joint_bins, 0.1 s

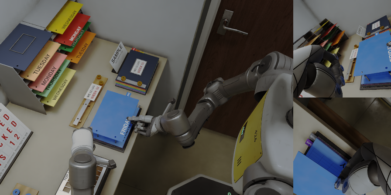R joints 17 24 -62 124 -17 -95 -114, 526 -103 78, 99 -1 -15, -15 -5 -99, 0, tips 18 47 134, 18 57 135, 7 48 68, -11 47 60. L joints 82 62 -109 106 -12 -1 98, 618 90 161, 13 -23 -96, -49 83 -27, 0, tips 25 -66 94, 24 -59 110, 6 -43 69, -11 -41 63. Torso joints 776. Base. Camera 346 483 1128, 12 -56 -82, -95 -31 8

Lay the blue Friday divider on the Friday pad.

128 128 128 128 128 129 128 0 128 128 128 128 128 128 128 128 128 128 128 128 128 128 128 128 128 128 128 0 128 128 129 128 128 128 128 128 128 128 128 128 128 128 128 128
